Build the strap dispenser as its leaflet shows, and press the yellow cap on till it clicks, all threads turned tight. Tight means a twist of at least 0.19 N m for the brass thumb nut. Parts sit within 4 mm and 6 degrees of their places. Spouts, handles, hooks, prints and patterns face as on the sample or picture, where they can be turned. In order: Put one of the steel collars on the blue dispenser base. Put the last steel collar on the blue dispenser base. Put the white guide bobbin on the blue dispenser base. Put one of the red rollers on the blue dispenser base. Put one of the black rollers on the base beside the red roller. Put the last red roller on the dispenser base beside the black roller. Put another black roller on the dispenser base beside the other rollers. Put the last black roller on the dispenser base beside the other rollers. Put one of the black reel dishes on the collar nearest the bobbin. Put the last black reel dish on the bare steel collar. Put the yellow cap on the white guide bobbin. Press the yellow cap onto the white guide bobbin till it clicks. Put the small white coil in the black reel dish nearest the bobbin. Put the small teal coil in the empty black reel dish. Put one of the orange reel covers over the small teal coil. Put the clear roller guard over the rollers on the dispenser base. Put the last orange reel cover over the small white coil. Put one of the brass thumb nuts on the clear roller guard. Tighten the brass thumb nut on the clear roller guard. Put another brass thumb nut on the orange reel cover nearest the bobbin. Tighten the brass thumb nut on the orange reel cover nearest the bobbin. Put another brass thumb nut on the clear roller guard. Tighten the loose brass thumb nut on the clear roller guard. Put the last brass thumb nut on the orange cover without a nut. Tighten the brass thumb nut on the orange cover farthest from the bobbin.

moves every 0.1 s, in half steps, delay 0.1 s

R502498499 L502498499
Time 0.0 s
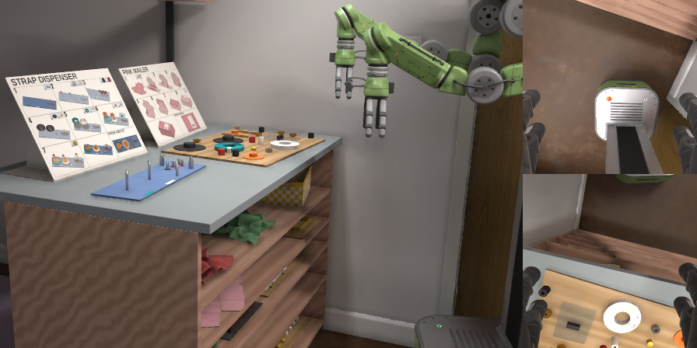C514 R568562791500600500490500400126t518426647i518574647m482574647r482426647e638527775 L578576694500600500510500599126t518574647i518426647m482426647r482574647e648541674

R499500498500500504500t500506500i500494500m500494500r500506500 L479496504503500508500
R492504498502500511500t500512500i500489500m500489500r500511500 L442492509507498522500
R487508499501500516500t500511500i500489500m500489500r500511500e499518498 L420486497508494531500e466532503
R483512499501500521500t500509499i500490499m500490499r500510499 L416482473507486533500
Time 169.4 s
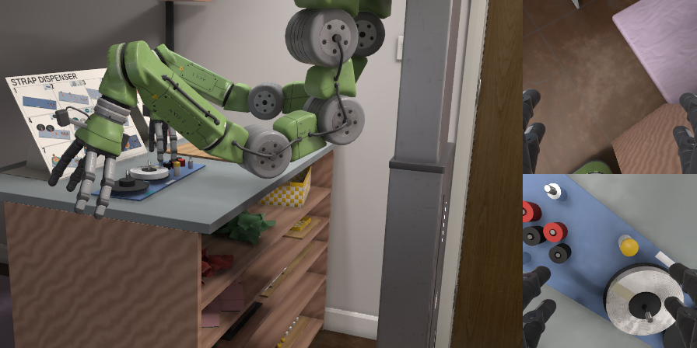C514 R430595683500600500528500404112t519436647i518564647m482564647r482436647e503556671 L416580517462591483444492582126t518574647i518426647m482426647r482574647e499566554

R529498560502536499500e516494525 Le497504499
R529500560500536500500
R529500560500534500500
R529498560500534500500
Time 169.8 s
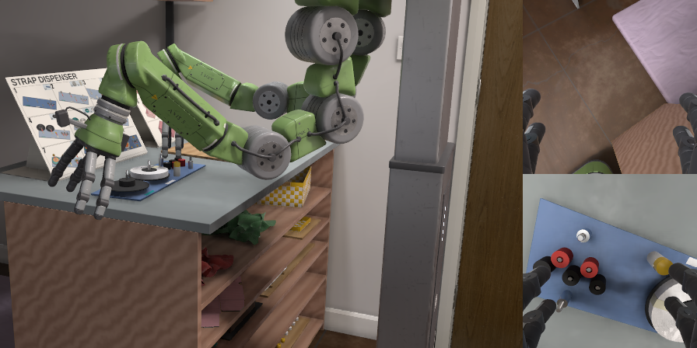C514 R436595696500600500501500400112t519436647i518564647m482564647r482436647e507556676 L416580517462591483444492582126t518574647i518426647m482426647r482574647e498566554

R529500560500536500500
R529500560502536499500
R529498560502534499500
R529498560500534500500
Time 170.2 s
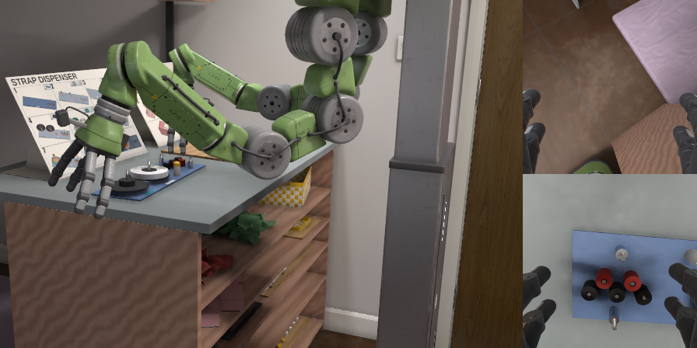C514 R442595709500600500474500404112t519436647i518564647m482564647r482436647e510557682 L416580517462591483444492582126t518574647i518426647m482426647r482574647e498566554

R528500558500536500500
R528500558500536500500
R529500560500534500500
R529500560502534499500
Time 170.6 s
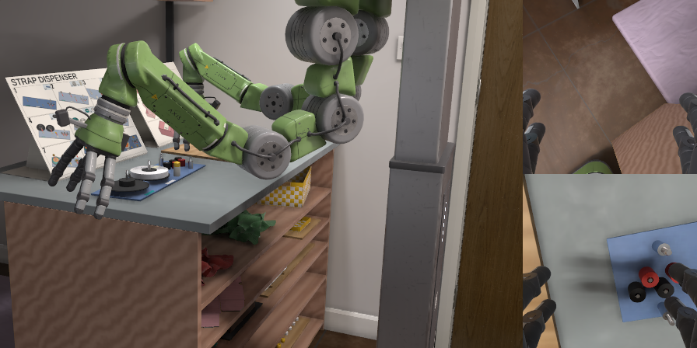C514 R448595722500600500449500414112t519436647i518564647m482564647r482436647e512558688 L416580517462591483444492582126t518574647i518426647m482426647r482574647e498566554

R529498560502536499500
R528498558500536500500
R528500558500534500500
R529498560500534500500
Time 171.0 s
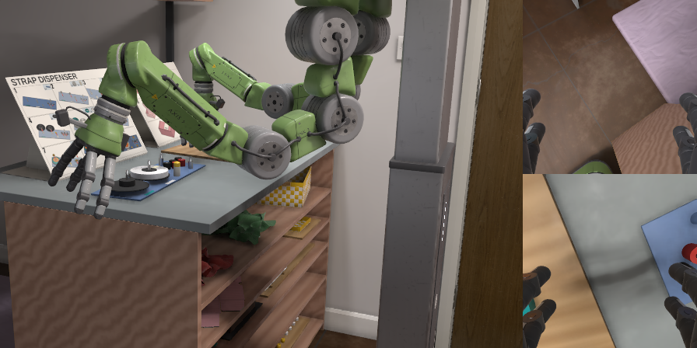C514 R454596735500600499428500431112t519436647i518564647m482564647r482436647e514558694 L416580517462591483444492582126t518574647i518426647m482426647r482574647e498566554

R529498560502536499500
R528500558502536499500
R528498558501534502500
R528498558501534502500
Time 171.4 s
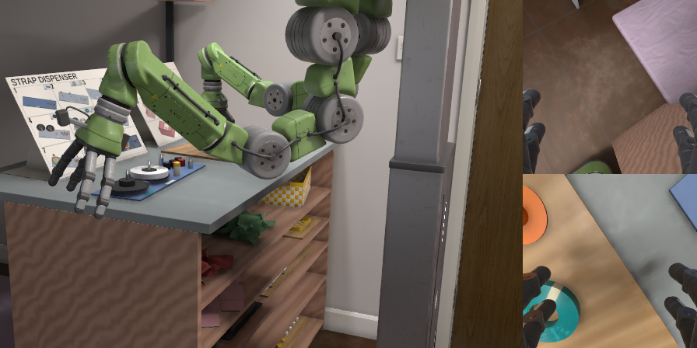C514 R460596748501600500412500453112t519436647i518564647m482564647r482436647e515557701 L416580517462591483444492582126t518574647i518426647m482426647r482574647e498566554

R528498558500536500500
R528498558502536499500
R527498557503534501500
R527500554501532502500
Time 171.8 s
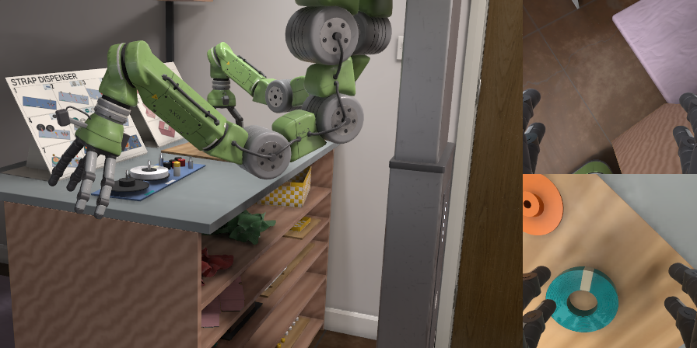C514 R466596761501600500402501479112t519436647i518564647m482564647r482436647e517555708 L416580517462591483444492582126t518574647i518426647m482426647r482574647e498566554

R525502550500530500500
R521506541500526500500
R514512526503518501500
R508520512
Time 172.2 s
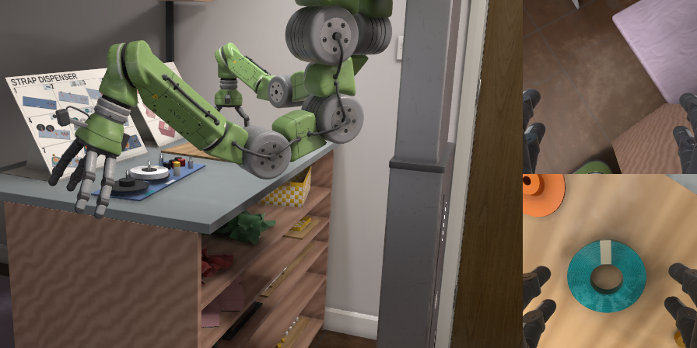C514 R471597771500600499400500500112t519436647i518564647m482564647r482436647e518554714 L416580517462591483444492582126t518574647i518426647m482426647r482574647e498566554

R503518501
R501508497500500500500
hold
hold
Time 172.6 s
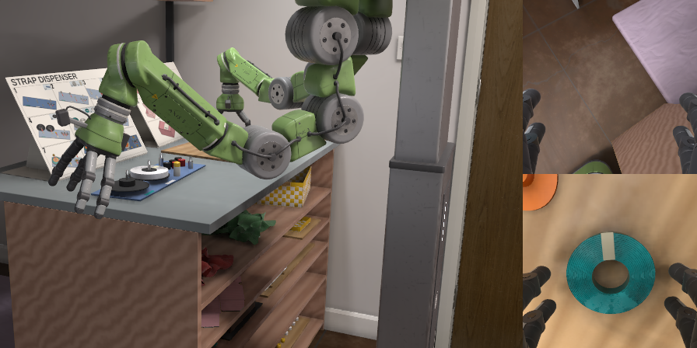C514 R471600772500600500400500502112t519436647i518564647m482564647r482436647e518554714 L416580517462591483444492582126t518574647i518426647m482426647r482574647e498566554

R503498498
R503502498
R503512498
R502520499
R502524499
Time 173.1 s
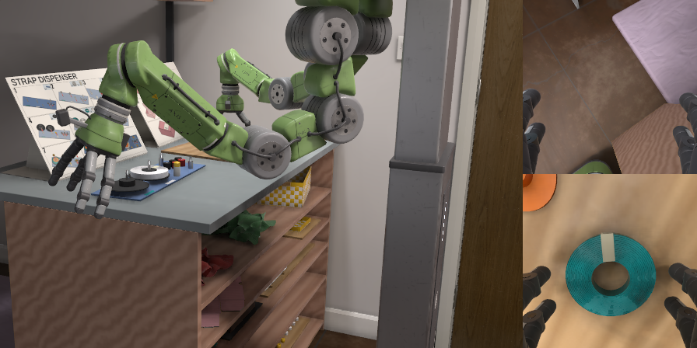C514 R471602772501600500400501502112t519436647i518564647m482564647r482436647e518555713 L416580517462591483444492582126t518574647i518426647m482426647r482574647e498566554

R501522497501500502500t500506500i500496500m500496500r500505500
R502518496t500512500i500490500m500491500r500510500
R503512498t500509500i500493500m500493500r500507500
Rt500502500i500495501m500495501r500505501
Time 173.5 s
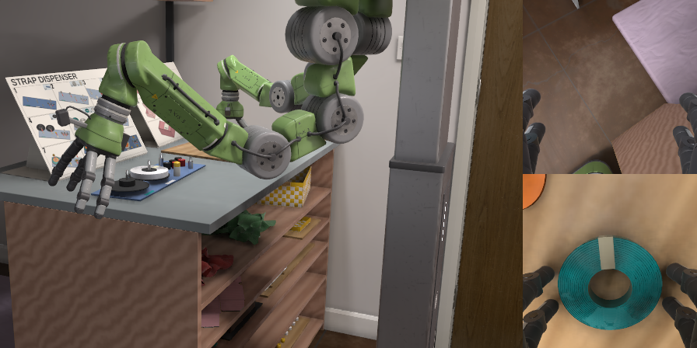C514 R471607772500600500400500502097t519445647i518558647m482558647r482442647e519557712 L416580517462591483444492582126t518574647i518426647m482426647r482574647e498566554

Rt500507500i500487501m500487501r500513501
Rt500514501i500477501m500477501r500523501
Rt500515500i500477500m500477500r500522500
Ri500479500
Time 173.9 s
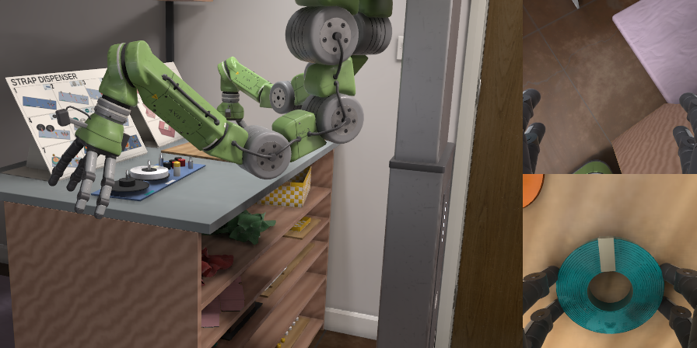C514 R471608772500600500400500502090t519447647i518553648m482554648r482447647e519557712 L416580517462591483444492582126t518574647i518426647m482426647r482574647e498566554

hold
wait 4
R500500496
hold
hold
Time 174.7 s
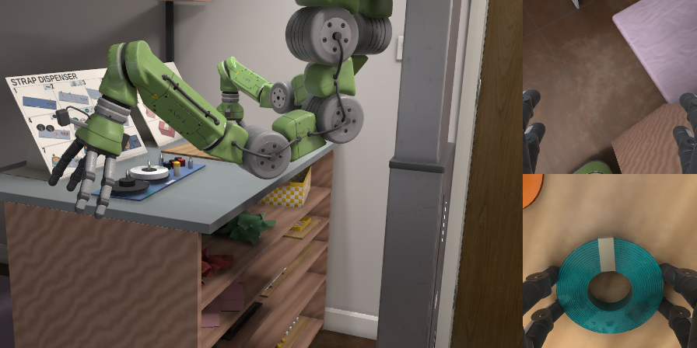C514 R471608772500600500400500502090t519447647i518553648m482554648r482448648e519558712 L416580517462591483444492582126t518574647i518426647m482426647r482574647e498566554

hold
R500482493500496500500
R496466483500490500500
R492464465500480500500
